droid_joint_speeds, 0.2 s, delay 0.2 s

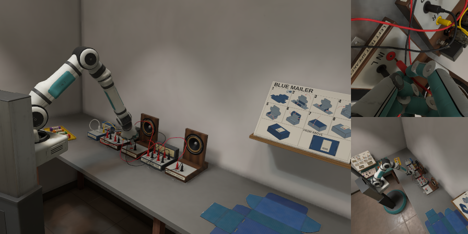R joints 27 40 112 102 24 -96, 653 -184 109, 63 13 -76, 71 -48 51, 22, tips 0 24 109, 6 -4 143, -16 -18 81, -7 6 143, -16 -5 147. Torso joints 704. Base. Camera -779 -924 787, 91 29 -30, 33 -94 9

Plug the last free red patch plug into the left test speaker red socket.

[-0.01, 0.08, -0.09, -0.16, -0.04, 0.16, 0.88, 0.000, 0.000, 0.000, 0.000, 0.000, 0.000, 0.000, 0.000, 0.000, 0.000, 0.000, 0.000, 0.000, 0.000, 0.000, 0.000, 0.000, 0.000, 0.00]
